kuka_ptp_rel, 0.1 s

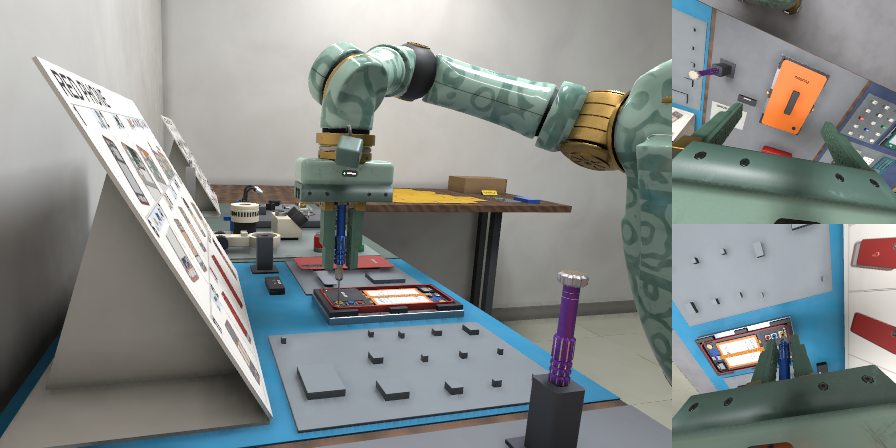R joints 134 45 -118 100 -102 93 -60, 568 -246 77, 0 0 -100, 99 -15 0, 19. L joints 138 44 -95 97 159 -128 101, 535 225 234, 0 0 -100, 0 100 0, 110. Torso joints 142. Base. Camera 807 268 221, -40 -90 -18, -91 40 5

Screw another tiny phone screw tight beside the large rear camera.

R: PTP_REL {A1 0.27, A2 -0.15, A3 -0.40, A4 0.02, A5 0.35, A6 -0.38, A7 -12.63}
